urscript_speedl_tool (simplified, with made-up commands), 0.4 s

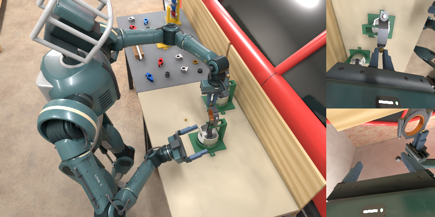R 151 934 634, 90 -37 22, -25 -2 97, 110. L 215 914 819, -1 100 -2, -100 -1 -10, 12. Base. Camera 1170, 0 76 65, 100 0 0

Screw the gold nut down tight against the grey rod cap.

right: speedl(in_tool([0.000, 0.000, 0.000, 0.00, 0.00, 0.00]), a=5)
right: rq_move(0)
left: speedl(in_tool([0.000, 0.002, -0.003, 0.01, -0.01, -0.49]), a=5)
left: rq_move(191)
set_base([0.000, 0.000, 0.000])
